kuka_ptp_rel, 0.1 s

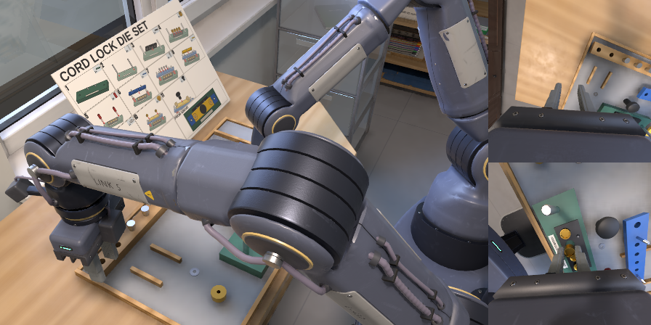R joints -28 38 10 103 -28 55 -19, 393 11 78, 1 0 -100, 96 -26 0, 21. L joints 4 30 2 76 -22 75 18, 530 293 161, 0 0 -100, 24 -97 0, 32. Torso joints 425. Base. Camera 147 561 740, 35 -65 -67, -88 -47 0

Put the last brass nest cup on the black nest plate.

R: PTP_REL {A1 0.14, A2 0.54, A3 -0.14, A4 0.11, A5 -0.28, A6 -0.61, A7 -0.12}
R: GRIP(0.0)
